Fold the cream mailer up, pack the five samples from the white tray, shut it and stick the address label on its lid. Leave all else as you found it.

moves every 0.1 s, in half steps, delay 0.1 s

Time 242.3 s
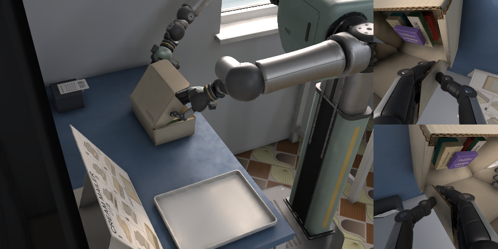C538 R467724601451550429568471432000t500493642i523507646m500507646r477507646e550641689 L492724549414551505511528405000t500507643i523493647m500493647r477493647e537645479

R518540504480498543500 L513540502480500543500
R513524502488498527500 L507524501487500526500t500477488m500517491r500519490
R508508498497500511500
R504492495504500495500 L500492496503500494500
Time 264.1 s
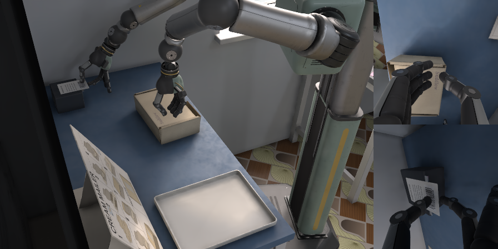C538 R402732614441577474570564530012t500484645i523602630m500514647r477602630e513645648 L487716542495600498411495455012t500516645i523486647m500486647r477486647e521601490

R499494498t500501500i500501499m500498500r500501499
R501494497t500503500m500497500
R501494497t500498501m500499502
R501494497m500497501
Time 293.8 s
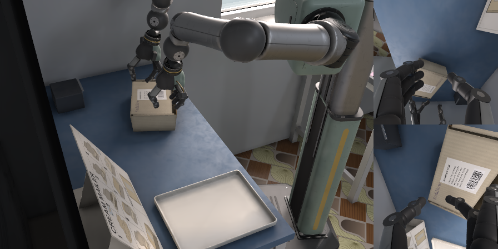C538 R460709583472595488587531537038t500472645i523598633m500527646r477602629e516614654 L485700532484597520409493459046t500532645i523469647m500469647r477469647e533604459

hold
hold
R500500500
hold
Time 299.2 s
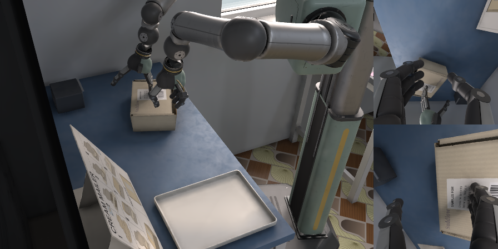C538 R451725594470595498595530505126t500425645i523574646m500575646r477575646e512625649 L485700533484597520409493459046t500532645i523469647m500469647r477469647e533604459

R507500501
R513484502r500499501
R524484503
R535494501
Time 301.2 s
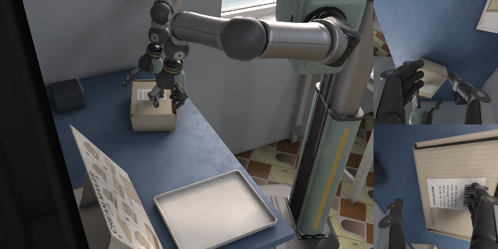C538 R462726594472596498596528506126t500425645i523574646m500575646r477574647e514624654 L485700533484597520409493459046t500532645i523469647m500469647r477469647e532604459

R505510502
R504478500502500504500
R502440504503500501500
R501414518502500499500
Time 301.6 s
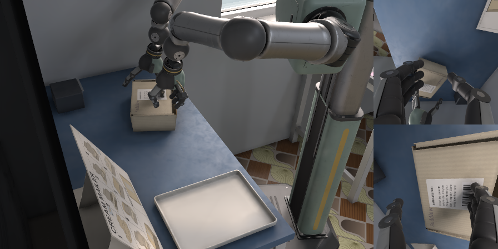C538 R462723594472596498596528506126t500425645i523574646m500573647r477574647e515621654 L484700533484597520409493459046t500532645i523469647m500469647r477469647e533604459

R507416537500500496500m500500499
R506434561499502494500
R505452577501502493500e530472547
R505464588500500491500m500501500e533478548
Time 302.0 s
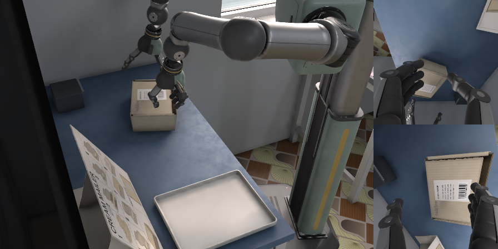C538 R463707604476597499597524505126t500425645i523574646m500573647r477574647e520613664 L485700533484597520409493459046t500532645i523469647m500469647r477469647e533604459

R505466588500500491500
R507466587501500493500
R508466587502500492500
R507466585502500492500
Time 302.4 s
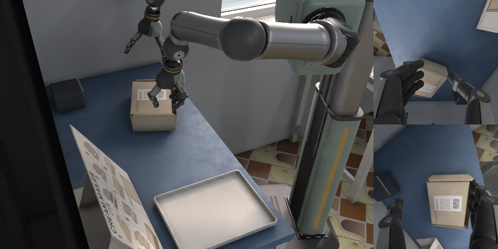C538 R464700624482598499598518506126t500425645i523574646m500574647r477574647e529610675 L484700533484597520409493459046t500532645i523469647m500469647r477469647e533605459

R506468583501500493500e530474525
R506480553e520472512
R503490519
hold
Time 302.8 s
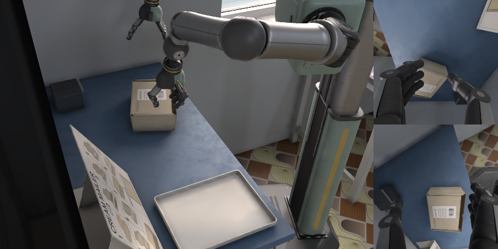C538 R465695638486599499599514506126t500425645i523574646m500574647r477574647e534606680 L485700533484597519409493459046t500532645i523469647m500469647r477469647e533605459

hold
hold
hold
R504496500
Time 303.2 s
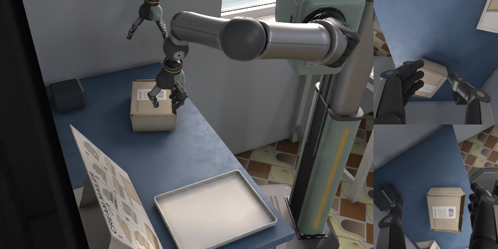C538 R465695638486599499599514506126t500425645i523574646m500574647r477574647e534606679 L484700533484597520409493459046t500532645i523469647m500469647r477469647e533605459

hold
hold
hold
hold
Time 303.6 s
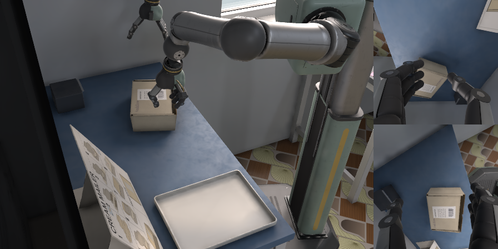C538 R465694638486599499599514506126t500425645i523574646m500574647r477574647e534606680 L485700533484597520409493459046t500532645i523469647m500469647r477469647e533605459

hold
hold
hold
R504498498
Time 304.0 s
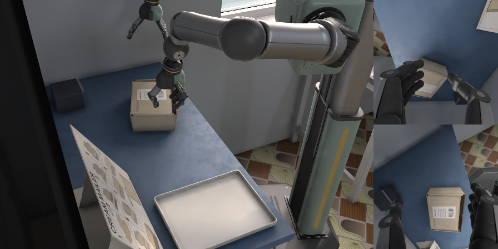C538 R465694638486599499599514506126t500425645i523574646m500574647r477574647e534606680 L484700533484597520409493459046t500532645i523469647m500469647r477469647e533605459

hold
hold
hold
hold
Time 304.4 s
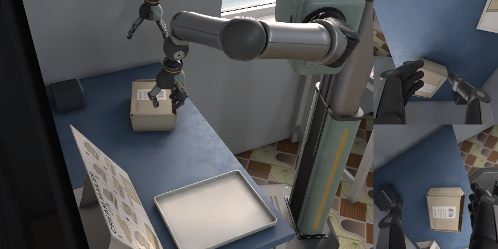C538 R465694638486599499599514506126t500425645i523574646m500574647r477574647e534606680 L484700533484597520409493459046t500532645i523469647m500469647r477469647e533605459

done
